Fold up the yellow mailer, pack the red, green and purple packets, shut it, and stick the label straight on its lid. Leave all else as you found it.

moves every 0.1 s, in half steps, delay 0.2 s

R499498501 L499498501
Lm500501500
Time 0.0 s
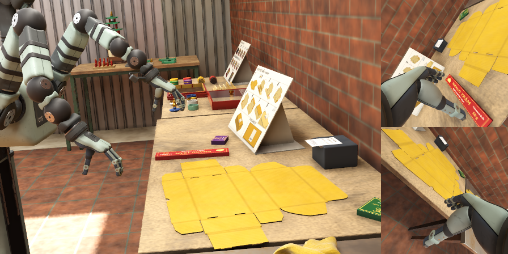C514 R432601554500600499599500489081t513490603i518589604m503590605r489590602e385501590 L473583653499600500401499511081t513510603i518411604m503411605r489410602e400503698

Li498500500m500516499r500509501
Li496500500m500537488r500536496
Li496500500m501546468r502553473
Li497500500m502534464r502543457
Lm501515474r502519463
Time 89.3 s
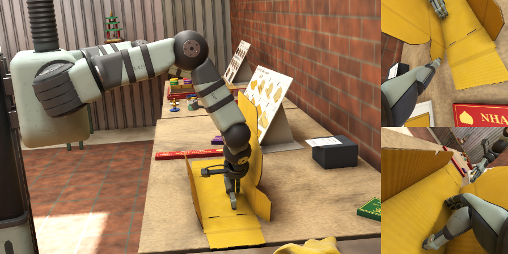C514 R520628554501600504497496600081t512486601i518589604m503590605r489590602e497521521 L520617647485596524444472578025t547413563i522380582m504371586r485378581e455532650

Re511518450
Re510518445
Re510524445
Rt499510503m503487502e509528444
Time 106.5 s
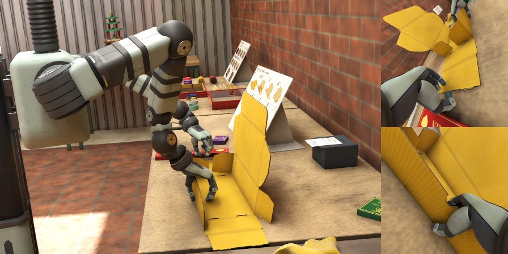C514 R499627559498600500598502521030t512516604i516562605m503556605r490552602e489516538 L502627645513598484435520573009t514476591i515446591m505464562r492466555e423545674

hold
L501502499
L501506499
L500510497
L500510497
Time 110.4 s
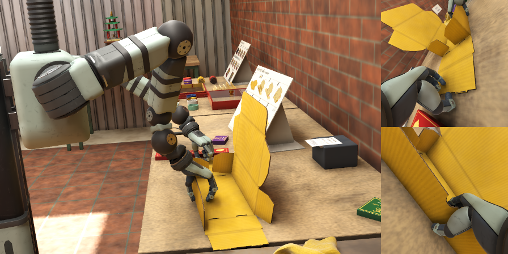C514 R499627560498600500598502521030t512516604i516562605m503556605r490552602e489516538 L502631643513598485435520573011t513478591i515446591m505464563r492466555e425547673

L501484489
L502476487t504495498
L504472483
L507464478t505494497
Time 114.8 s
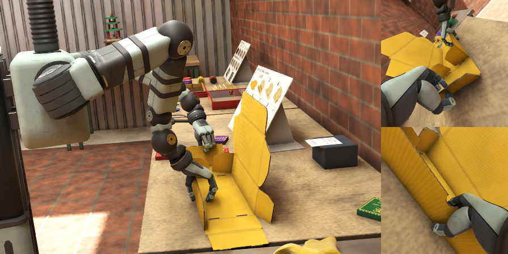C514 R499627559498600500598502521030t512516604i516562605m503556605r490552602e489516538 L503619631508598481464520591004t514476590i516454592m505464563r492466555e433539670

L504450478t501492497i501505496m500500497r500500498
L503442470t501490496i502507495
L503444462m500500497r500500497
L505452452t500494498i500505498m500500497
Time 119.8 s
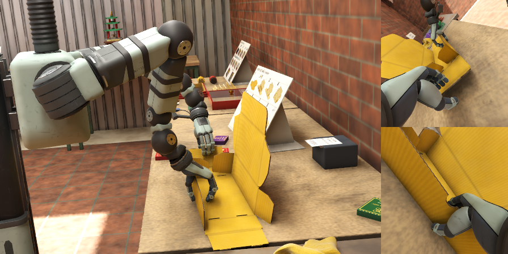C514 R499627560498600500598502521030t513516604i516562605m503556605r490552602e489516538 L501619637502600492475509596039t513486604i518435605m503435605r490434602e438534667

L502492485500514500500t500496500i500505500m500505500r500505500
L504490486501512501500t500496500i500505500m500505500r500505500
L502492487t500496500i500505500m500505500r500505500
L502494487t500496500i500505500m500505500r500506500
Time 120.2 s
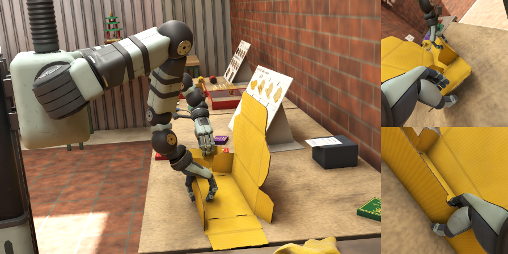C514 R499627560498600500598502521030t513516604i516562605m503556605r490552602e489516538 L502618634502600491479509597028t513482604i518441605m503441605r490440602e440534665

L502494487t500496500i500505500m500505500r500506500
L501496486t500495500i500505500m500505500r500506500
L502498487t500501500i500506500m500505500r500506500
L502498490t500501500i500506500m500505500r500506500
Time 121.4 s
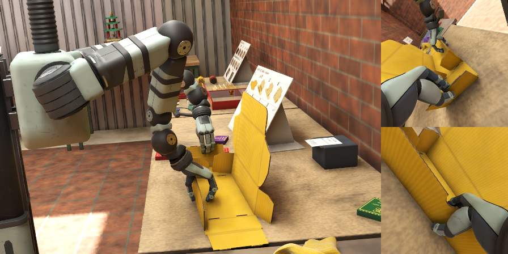C514 R499627560498600500598502521030t513516604i516562605m503556605r490552602e489516538 L502616628501600492481508598003t513473604i517460605m503456605r490459602e441532664

Li499514494r501507496
Lt503478490r501506497
hold
hold
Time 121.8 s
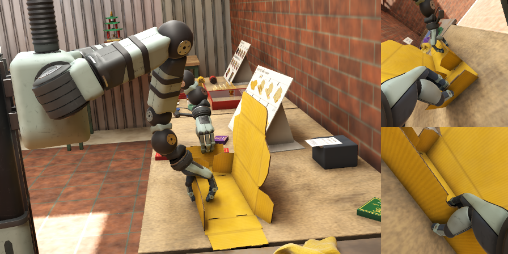C514 R499627560498600500598502521030t513516604i516562605m503556605r490552602e489516538 L502616628501600492482508598000t513470603i517460604m504459603r489458602e441532664

L500486494
L501464489499500499500
L502452482
L503452476
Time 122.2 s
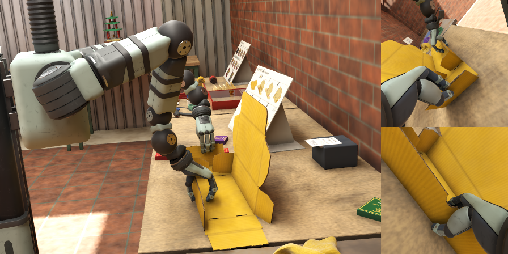C514 R499627560498600500598502521030t513516604i516562605m503556605r490552602e489516538 L502615628501600492482508598000t513470603i518461604m504459603r489459602e441531664

L503454470
L505458466
L505462461
L506468456500498500500i498513493r502507497
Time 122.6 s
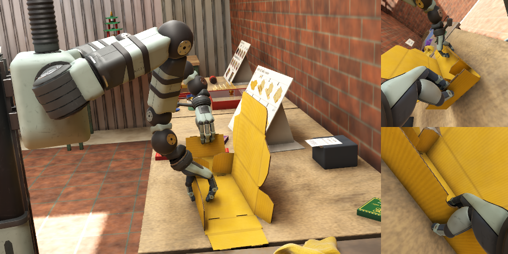C514 R499627560498600500598502521030t513516604i516562605m503556605r490552602e489516538 L503606624502600491482509598000t513470603i518461604m504459603r489458602e440526664

L507474454
L507478451e513498488
L505484449e513506491
L507490448e518502484
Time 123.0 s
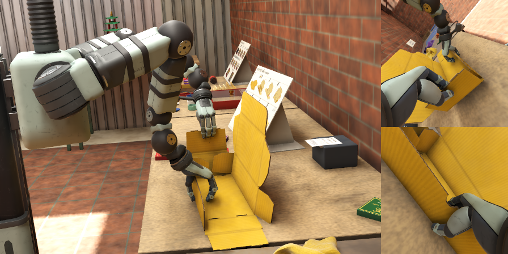C514 R499627560498600500598502521030t513516604i516562605m503556605r490552602e489516538 L504598614501600492481509598000t513470603i518461604m504459603r490458603e441522663

L505494463
L502494485
L499496514
L495500542r501508495
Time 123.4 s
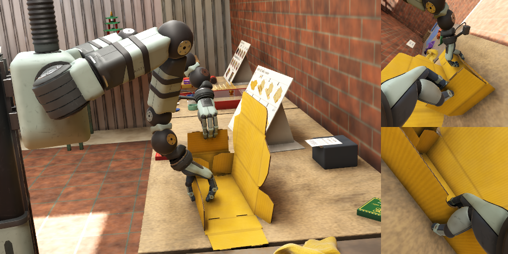C514 R499627560498600500598502521030t513516604i516562605m503556605r490552602e489516538 L505596604501600492481508598000t513470603i518461604m504458604r490458603e444523660

L494506559
L494512559
L497510541
hold
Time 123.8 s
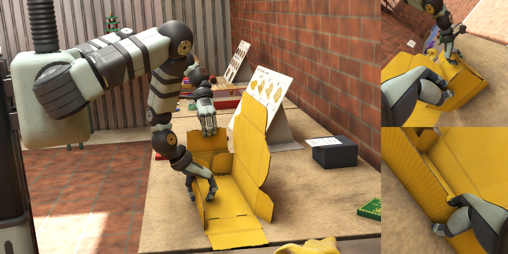C514 R499627560498600500598502521030t513516604i516562605m503556605r490552602e489516538 L504597610502600491481509598000t513470603i518461604m504459604r489458603e441523662

L500500503
hold
hold
hold
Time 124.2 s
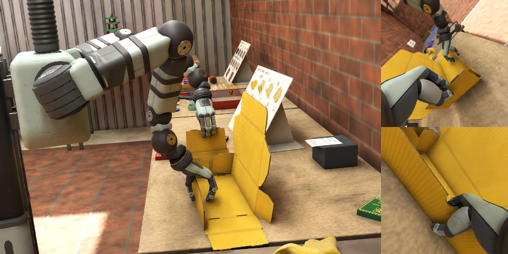C514 R499627560498600500598502521030t513516604i516562605m503556605r490552602e489516538 L504599617502600491482509598000t513470603i518461604m504459603r489459602e440523663

L501500510500500500500t502487496i499507497m500502499r501504498
L500502518t500499500i500501500m500501500r500501500
L500498518t500501500i500499500m500499500r500499500
L501488516
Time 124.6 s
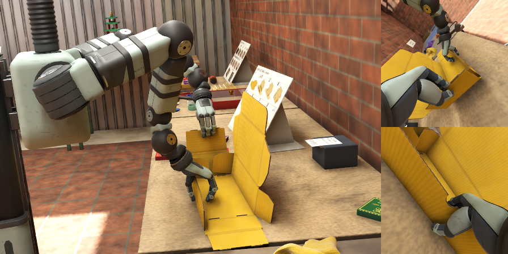C514 R499627560498600500598502521030t513516604i516562605m503556605r490552602e489516538 L503599618502600491482509598000t513471603i518461604m504459603r489459602e440523664

L499468514t500500499i500499499m500499499r500499499
L496448517499498501500t500500499i500495501m500498500r500498500
L487454536489490497500t500503499i500493500m500495500r500495500
L477468558478482493500t500507501i501486501m500489502r501493499
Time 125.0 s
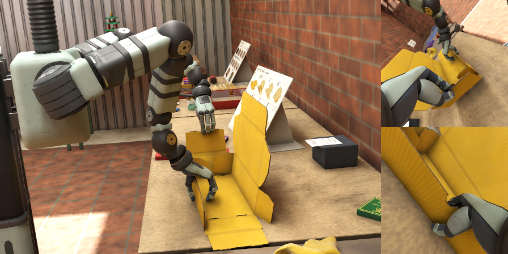C514 R499627560498600500598502521030t513516604i516562605m503556605r490552602e489516538 L503597621502600491481509598002t513473604i518461605m504458603r489458602e438521664

L472476571472478493500t500510501i500484500m500487501r500485500e425534549
L477476567472478493500t500511501i500483500m499487501r501488500e427538544
L497478541475478493500t500512501i500485501m499486501r500487501
L519478507481480493500t500512500i500486500m499486501r500489501
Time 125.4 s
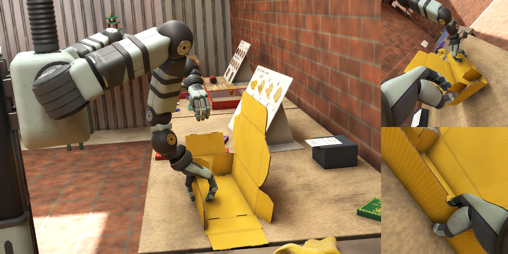C514 R499627560498600500598502521030t513516604i516562605m503556605r490552602e489516538 L500588631507598480473521594014t513477604i518452605m504450604r489452601e425523673

L544482465488486495500t500512500i500488500m500487500r500488500
L564486434493490498500t500512500i500488500m500488500r500487500
L576490426496492498500t500509500i500491500m500491500r500488500
L583494436499494499500t500504500
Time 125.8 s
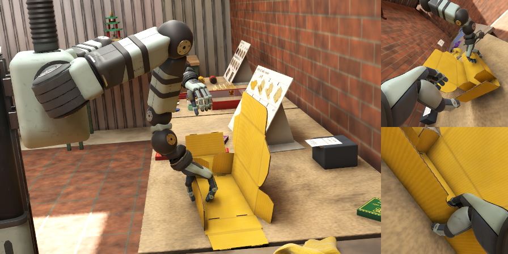C514 R499627560498600500598502521030t513516604i516562605m503556605r490552602e489516538 L501582637517593466460538584047t513492604i518432606m503432605r489435603e419529676

L590504465
L594518491t500498500
L568550503
L532568503
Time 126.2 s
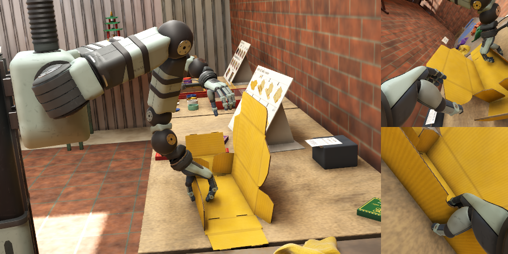C514 R499627560498600500598502521030t513516604i516562605m503556605r490552602e489516538 L521581623519591464456540580067t513502605i518422606m503422605r489421603e435530668

L492544500
L461508495
L446492494
L449492495e457496533
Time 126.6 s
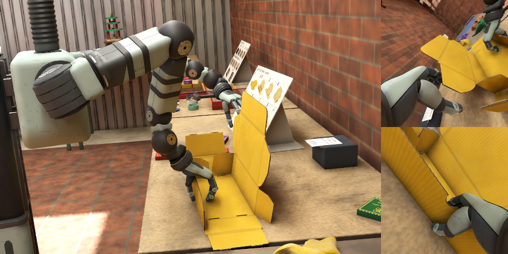C514 R499627560498600500598502521030t513516604i516561605m503556605r490552602e489516539 L529592623519591464456540580066t513500605i518422605m503422605r489421603e444536662

L472496496
hold
L507502499
L513500499
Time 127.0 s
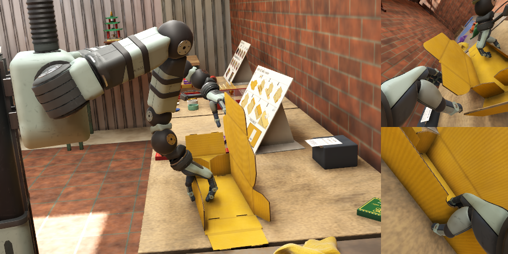C514 R499627560498600500598502521030t513516604i516562605m503556605r490552602e489516538 L520590622520591464456541580066t513500605i518422605m503422605r489421603e435534669

L513500499
L511502501
L511502501
L511500501
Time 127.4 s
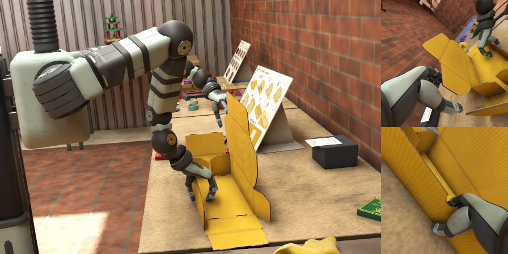C514 R499627560498600500598502521030t513516604i516562605m503556605r490552602e489516538 L522590622519591464456540580066t513500605i518422605m503422605r489421603e437535667

L510500499
L510502499
L511502501
L510496502
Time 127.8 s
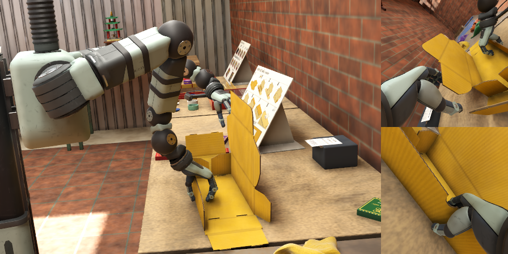C514 R499627560498600500598502521030t513516604i516562605m503556605r490552602e489516538 L524591622519591464456540580066t513500605i518422605m503422605r489421603e439535666

L502468509
L489444518500502500500
L459458535
L431488546501504501500
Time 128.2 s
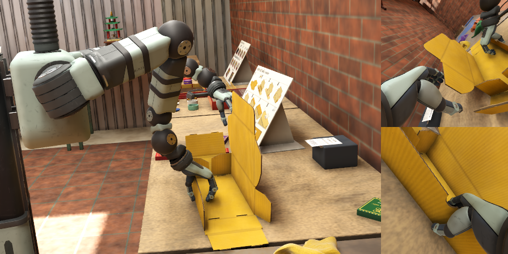C514 R499627560498600500598502521030t513516604i516561605m503556605r490552602e489516538 L526588623519591464456540580066t513500605i518422605m503422605r489421603e440534665

L420500551501506501500
L420504551501506501500
L420508548504506502500
L424516544e438504524
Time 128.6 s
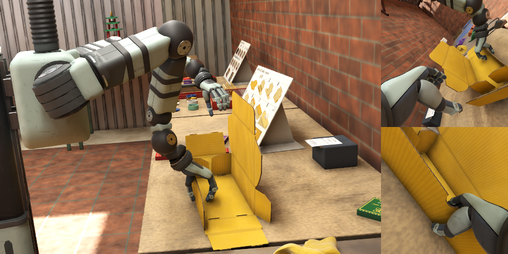C514 R499627560498600500598502521030t513516604i516562605m503556605r490552602e489516538 L515583631518592465458540582066t513500605i518422605m503422605r489421603e427529672

L450544531501504501500
L476578519
L494592508
L500598503
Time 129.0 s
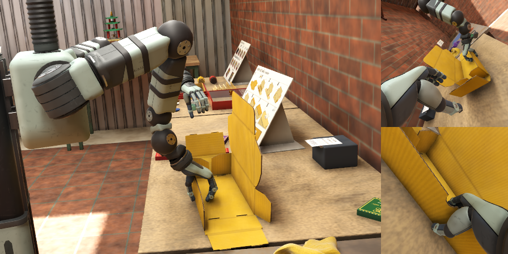C514 R499627560498600500598502521030t513516604i516562605m503556605r490552602e489516538 L497588642517592466461538584066t513500605i518422605m503422605r489421603e415530677

L500598503
L500590503
L500556500
L501518499
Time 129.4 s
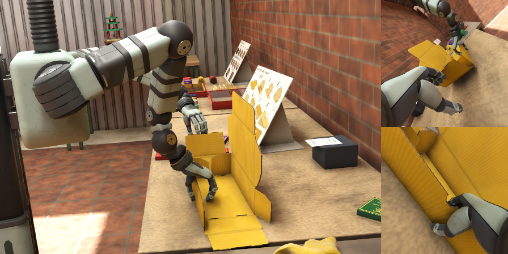C514 R499627560498600500598502521030t513516604i516562605m503556605r490552602e489516538 L496609644516592465462538584066t513500605i518422605m503422605r489421603e420538676

hold
hold
L504482478
L505468455496500498500
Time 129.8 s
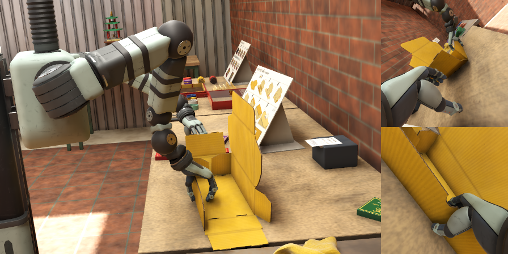C514 R499627560498600500598502521030t513516604i516562605m503556605r490552602e489516538 L496616644516592465462538584066t513500605i518422605m503422605r489421603e422542675

L507464448488504495500
L507468448481506493500
L510474445481510493500
L511482444483514493500
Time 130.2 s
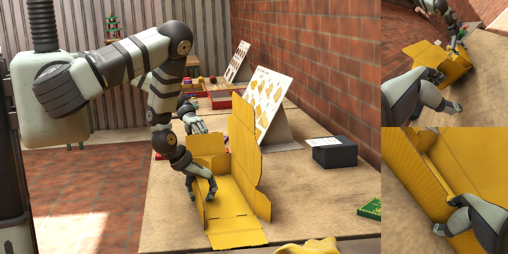C514 R499627560498600500598502521030t513516604i516562605m503556605r490552602e489516538 L496611638517591463462541583066t513500605i518422605m503422605r489421603e421541676

L513490440485518495500e529528484
L514496438486520496500
L514504438490522498500i500499500
L516510437494522497500
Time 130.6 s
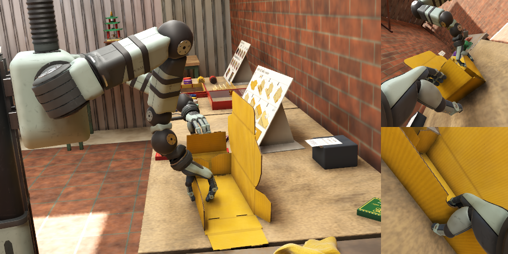C514 R499627560498600500598502521030t513516604i516562605m503556605r490552602e489516538 L499606624517584448474555580065t513500605i518422606m503422605r489421603e425545674

L514516438501518499500
L516522440508514500500
L520524442515508502500
L522522447518502502500
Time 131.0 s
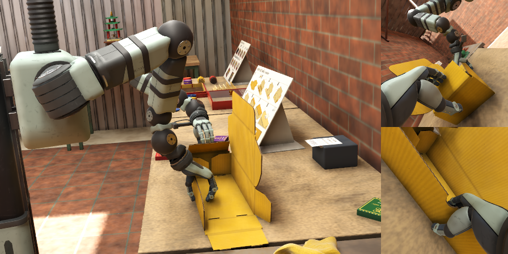C514 R499627560498600500598502521030t513516604i516562605m503556605r490552602e489516538 L502608610509581442487559580066t513500605i518421606m503422605r489421603e436548667

L514514468
L503506489504500502500
hold
hold
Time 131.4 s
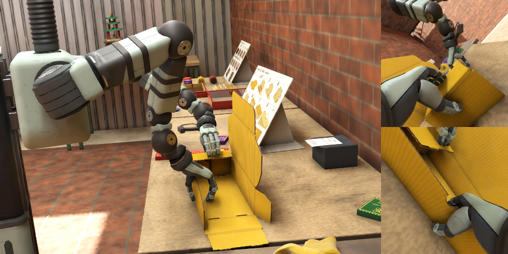C514 R499627560498600500598502521030t513516604i516562605m503556605r490552602e489516538 L506612600506587450490550586067t513500604i518421606m503421605r489421603e444547661

L502510496507500499500i500501500m500502500
L502520496516500499500i500504500m500505500r500504500
L502520496522500494500i500499500m500501500
L503518497526498487500t500491501i500502500m500501500r500505500
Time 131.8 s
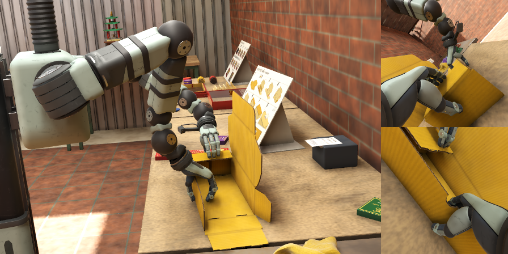C514 R499627560498600500598502521030t513516604i516562605m503556605r490552602e489516538 L506613600506588452490548587067t513501604i518421605m503421605r489421603e444546661

L503516500526498484500
L503516500528498483500i500504500m500502500
L506516500528496483500t500495500i500505501r500502500
L507516499526496482500m500502500
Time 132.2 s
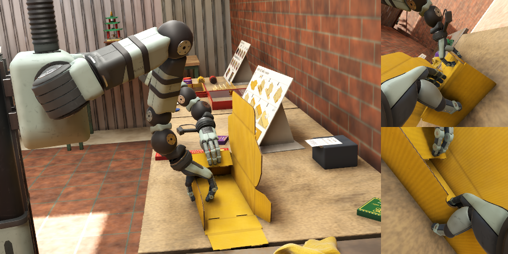C514 R499627560498600500598502521030t513516604i516562605m503556605r490552602e489516538 L506617600513594469492532594061t513496605i518422605m503423605r489426603e446541660

L507514499526494482500i499505500m500502500r500502500e501488499
L507512502525494483500t499497500
L507510505518494484500t499497500i500504500m500502500r500502500
L505508506512496484500t500495499i500503500m500503500r500503500
